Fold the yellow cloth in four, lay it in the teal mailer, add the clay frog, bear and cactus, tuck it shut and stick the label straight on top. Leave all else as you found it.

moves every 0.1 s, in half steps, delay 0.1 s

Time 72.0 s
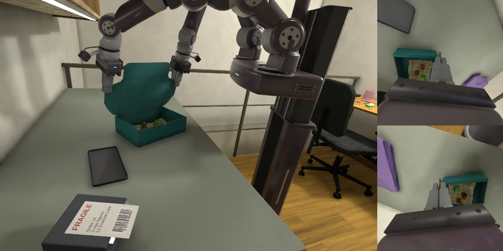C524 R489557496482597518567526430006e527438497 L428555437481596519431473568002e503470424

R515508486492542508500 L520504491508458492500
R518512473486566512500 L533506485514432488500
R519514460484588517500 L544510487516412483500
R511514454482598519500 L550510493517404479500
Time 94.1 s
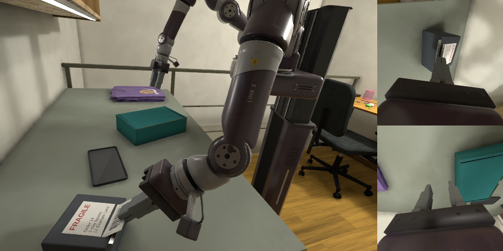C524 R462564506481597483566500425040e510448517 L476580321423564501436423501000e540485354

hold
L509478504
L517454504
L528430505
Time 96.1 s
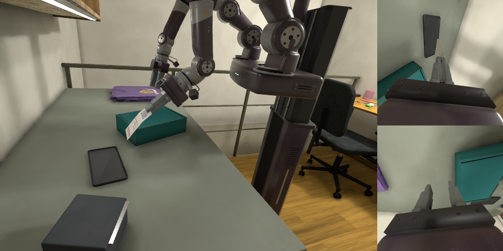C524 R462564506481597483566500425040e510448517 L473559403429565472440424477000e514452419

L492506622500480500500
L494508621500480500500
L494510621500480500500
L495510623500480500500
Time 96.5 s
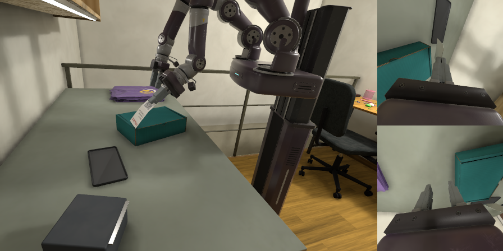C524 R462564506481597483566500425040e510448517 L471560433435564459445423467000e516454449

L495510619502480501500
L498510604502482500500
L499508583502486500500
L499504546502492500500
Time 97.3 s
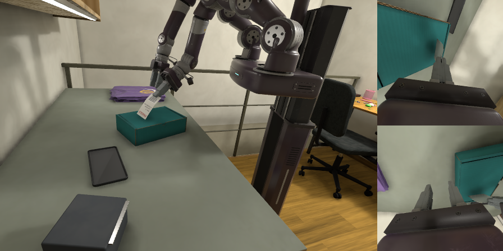C524 R462564506481597483566500425040e510448517 L471564462443565450451424458000e523462473

hold
L501498496
L500498494
hold
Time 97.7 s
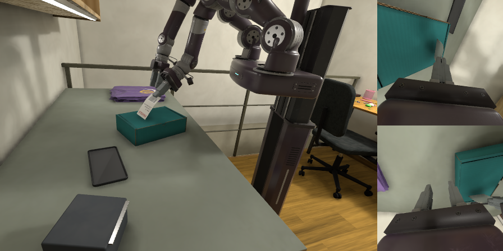C524 R462564506481597483566500425040e510448517 L471564462443565450451424458000e523462473

hold
L501498498
hold
L501504498
L500514498
L502522501
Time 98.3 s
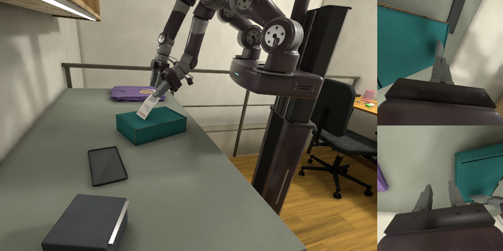C524 R462564506481597483566500425040e510448517 L471564461443565450451424458000e523462472

L510524508
L516524513
L518528512
L518530512
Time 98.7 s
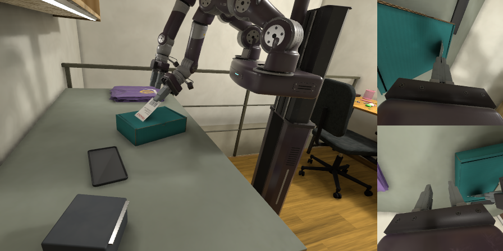C524 R462564506481597483566500425040e510448517 L472569463443565450451424458000e523467475

L515530511
L512530507
L510530506
L507530502
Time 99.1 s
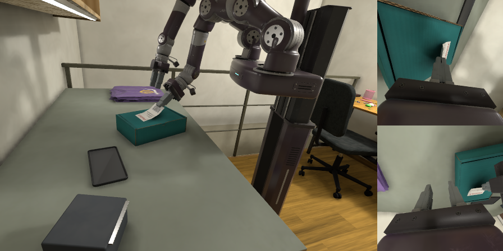C524 R462564506481597483566500425040e510448517 L475576465443564449451423458000e523473478

L504526501
L502518500500502500500
L502516500
L500510498
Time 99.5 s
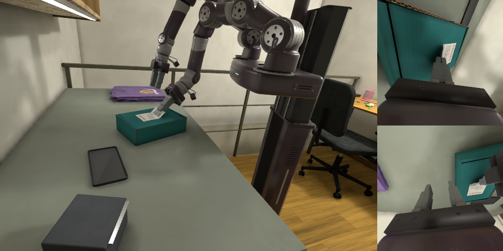C524 R463563506481597483566500425040e510448517 L476581466442563449452423459001e523478480

L499502496
L499498496503500497512
hold
hold
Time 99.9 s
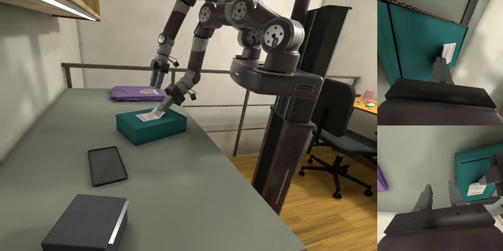C524 R462564506481597483566500425040e510448517 L476581466441563449453422459000e524478480

hold
L507492502
L517482510
L525472518500500500504
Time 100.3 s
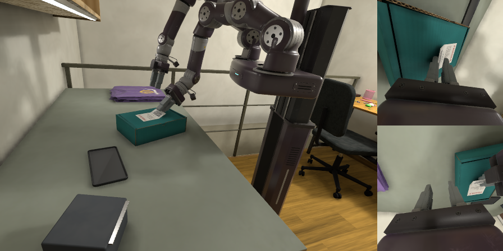C524 R462564506481597483566500425040e510448517 L476581466442564450451423458013e524477480

L529464526
L529462524
L523462519
L515470511
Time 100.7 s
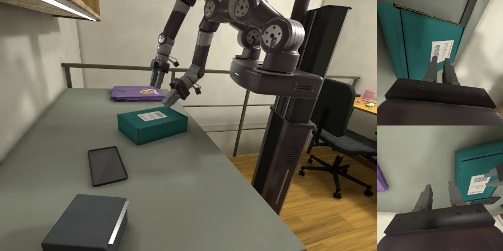C524 R462564506481597483566500425040e510448517 L482574471442564450451423458017e529471482

L507486502
L502496500
hold
hold
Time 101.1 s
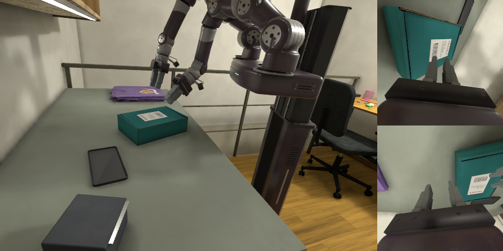C524 R462564506481597483566500425040e510448517 L483570473442564450451423458017e531468483

L483504482503500497494
L463510462506500492490
L450514449510500489500
L444516444512500489495
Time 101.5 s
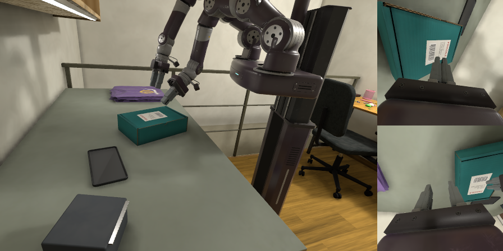C524 R462564506481597483566500425040e510448517 L478572468445568451448427456004e527468479

L448522449510498491500
L458528457507500494500
L472534470503500497500
L483534482
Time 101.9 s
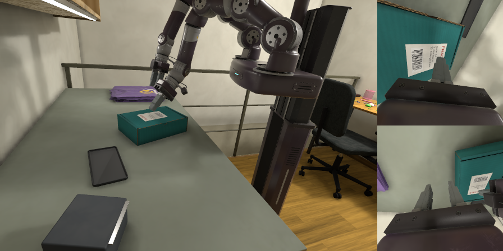C524 R462564506481597483566500425040e510448517 L467578458450574455444433451000e516469469

L494528491
L501522498
L502512500
hold
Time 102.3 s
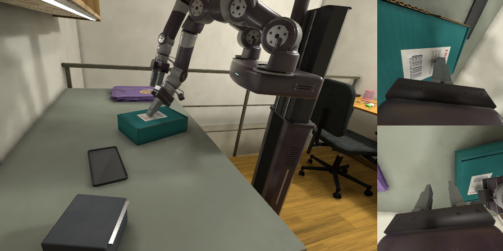C524 R462564506481597483566500425040e510448517 L465584457450574455445433451000e513475468

hold
hold
L507490502
L513476509
L527474524
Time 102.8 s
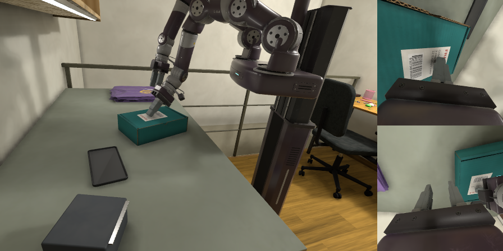C524 R462564506481597483566500425040e510448517 L465583457450574455444433451000e514475468

L542484535
L544498536
L537510532
L521520517
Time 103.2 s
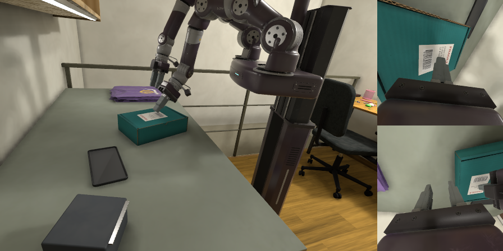C524 R462564506481597483566500425040e510448517 L473580463450574455444433451000e519471473

L507524504
L504516499
hold
hold
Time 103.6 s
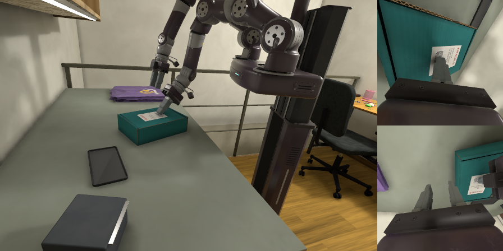C524 R462564506481597483566500425040e510448517 L475583466450574455445433451000e520475476

hold
L503476497
L507444494501502498514
L518422483
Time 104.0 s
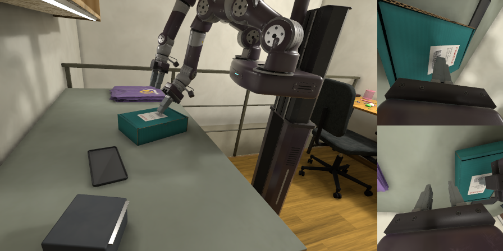C524 R462564506481597483566500425040e510448517 L476580466450574455444433451000e521473476

L536412470500500500523
L546406461
L551408458498498500510
L546420461
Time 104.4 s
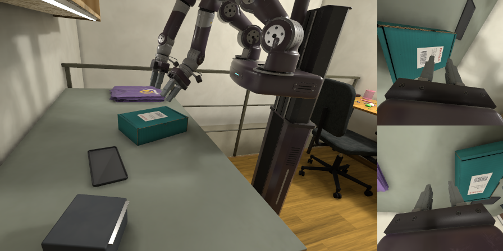C524 R462564506481597483566500425040e510448517 L483561459449575457444433451039e527454470

L535438468
L520466480
L506488492
hold
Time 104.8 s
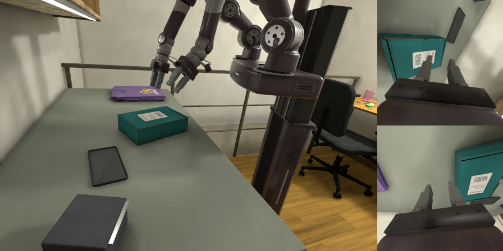C524 R462564506481597483566500425040e510448517 L489550454450574456444433451039e534442464

hold
hold
hold
hold
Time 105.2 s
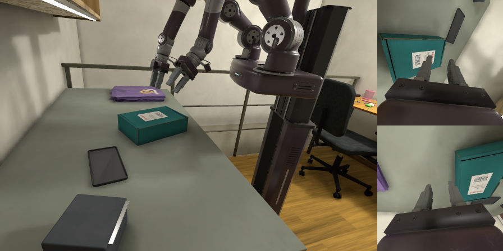C524 R462564506481597483566500425040e510448517 L489550454450574455444433451039e534442464

hold
hold
hold
hold
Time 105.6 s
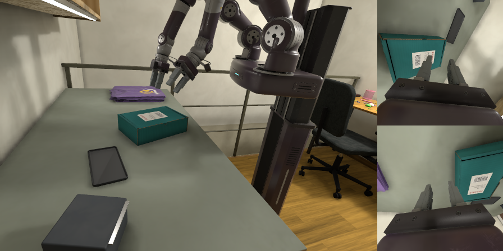C524 R462564506481597483566500425040e510448517 L489550454450574455444433451039e534442464

hold
hold
hold
hold
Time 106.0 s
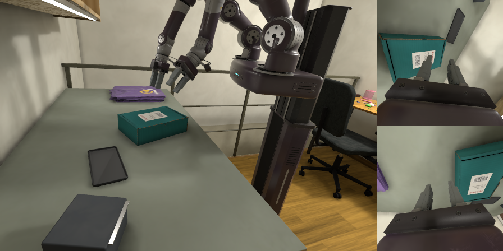C524 R462564506481597483566500425040e510448517 L489550454450574455444433451039e534442464

done
